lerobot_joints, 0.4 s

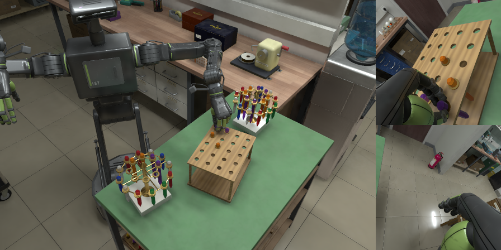R joints 129 68 -82 113 -85 98 -134, 397 -297 414, -1 0 -100, 100 0 -1, 96, tips 15 -12 123, 21 106 124, 4 106 125, -13 107 122, -28 104 102. L joints 123 98 -119 119 69 -64 35, 407 447 168, 0 -1 -100, -99 -16 0, 12, tips 15 -33 125, 24 -60 125, 6 -60 126, -10 -41 61, -22 -40 55. Torso joints 458. Base. Camera 1297 84 1067, -71 18 -68, 25 97 0
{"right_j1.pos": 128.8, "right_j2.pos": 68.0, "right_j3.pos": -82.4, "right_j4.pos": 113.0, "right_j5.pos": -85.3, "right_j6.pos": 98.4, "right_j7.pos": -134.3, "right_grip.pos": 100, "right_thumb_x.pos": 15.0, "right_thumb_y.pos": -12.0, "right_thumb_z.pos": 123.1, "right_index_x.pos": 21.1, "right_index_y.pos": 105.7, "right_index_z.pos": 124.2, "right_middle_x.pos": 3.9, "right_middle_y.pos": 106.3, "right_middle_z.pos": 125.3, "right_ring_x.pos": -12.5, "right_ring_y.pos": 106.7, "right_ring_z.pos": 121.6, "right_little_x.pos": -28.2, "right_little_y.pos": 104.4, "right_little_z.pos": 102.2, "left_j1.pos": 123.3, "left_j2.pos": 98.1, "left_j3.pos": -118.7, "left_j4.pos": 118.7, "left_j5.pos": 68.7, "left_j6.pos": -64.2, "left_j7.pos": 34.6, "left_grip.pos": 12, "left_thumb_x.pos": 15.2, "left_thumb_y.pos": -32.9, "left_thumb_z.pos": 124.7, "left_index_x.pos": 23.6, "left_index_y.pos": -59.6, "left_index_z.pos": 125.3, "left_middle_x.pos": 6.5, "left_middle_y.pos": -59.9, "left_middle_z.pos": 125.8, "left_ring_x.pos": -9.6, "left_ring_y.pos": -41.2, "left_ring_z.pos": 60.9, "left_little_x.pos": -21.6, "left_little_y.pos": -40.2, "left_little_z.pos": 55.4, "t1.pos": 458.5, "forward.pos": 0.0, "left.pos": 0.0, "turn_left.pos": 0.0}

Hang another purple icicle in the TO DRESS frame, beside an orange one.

{"right_j1.pos": 128.8, "right_j2.pos": 68.0, "right_j3.pos": -82.4, "right_j4.pos": 113.1, "right_j5.pos": -85.3, "right_j6.pos": 98.4, "right_j7.pos": -134.3, "right_grip.pos": 100, "right_thumb_x.pos": 14.9, "right_thumb_y.pos": -12.0, "right_thumb_z.pos": 123.1, "right_index_x.pos": 21.1, "right_index_y.pos": 105.6, "right_index_z.pos": 124.3, "right_middle_x.pos": 3.9, "right_middle_y.pos": 106.3, "right_middle_z.pos": 125.3, "right_ring_x.pos": -12.6, "right_ring_y.pos": 106.7, "right_ring_z.pos": 121.6, "right_little_x.pos": -28.2, "right_little_y.pos": 104.3, "right_little_z.pos": 102.2, "left_j1.pos": 125.7, "left_j2.pos": 96.5, "left_j3.pos": -112.1, "left_j4.pos": 117.9, "left_j5.pos": 74.0, "left_j6.pos": -71.7, "left_j7.pos": 32.8, "left_grip.pos": 0, "left_thumb_x.pos": 15.7, "left_thumb_y.pos": -39.2, "left_thumb_z.pos": 123.1, "left_index_x.pos": 23.4, "left_index_y.pos": -57.3, "left_index_z.pos": 124.9, "left_middle_x.pos": 6.0, "left_middle_y.pos": -56.4, "left_middle_z.pos": 124.1, "left_ring_x.pos": -9.6, "left_ring_y.pos": -42.2, "left_ring_z.pos": 58.7, "left_little_x.pos": -20.6, "left_little_y.pos": -40.2, "left_little_z.pos": 54.4, "t1.pos": 458.5, "forward.pos": 0.1, "left.pos": 0.0, "turn_left.pos": 0.0}
